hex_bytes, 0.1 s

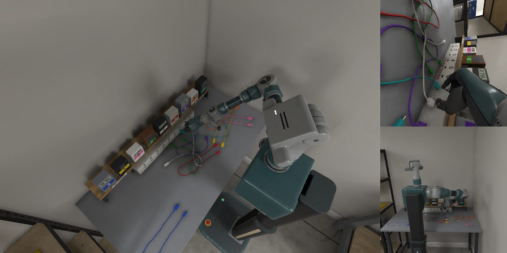R -10 1050 687, -50 75 44, -67 -1 -75, 16, tips 15 25 124, 15 69 126, 6 44 73, -10 41 65, -22 40 58. Base. Camera 1119, 0 83 55, 100 0 0

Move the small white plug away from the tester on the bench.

8388EE7AF90587A95BD59800800800800800800800800800800800800800800800800800800
